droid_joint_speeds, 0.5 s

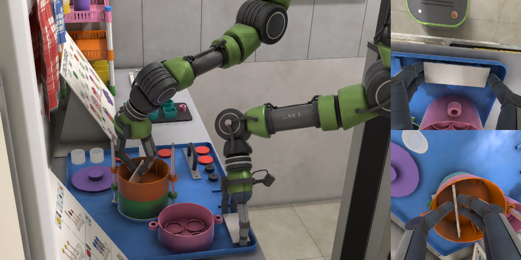R joints -29 23 58 -32 -63 -116, 578 10 105, -7 4 -100, -91 41 8, 6, tips 0 -13 145, 12 11 147, -12 11 147. L joints -24 -7 81 -36 -92 -61, 366 166 21, 1 0 -100, 0 100 0, 108, tips 0 64 146, 12 -61 147, -12 -61 146. Torso joints 811. Base. Camera 660 1103 761, -18 -87 -45, -98 19 2

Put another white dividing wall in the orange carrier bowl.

[0.00, -0.03, 0.14, 0.03, -0.09, -0.06, 0.91, 0.000, 0.000, 0.000, 0.000, 0.002, 0.000, 0.000, 0.002, 0.000, 0.03, -0.05, 0.15, 0.04, -0.05, -0.03, 0.28, 0.000, -0.010, 0.001, 0.000, 0.007, 0.000, 0.000, 0.007, 0.001, 0.000, 0.000, 0.000, 0.000]
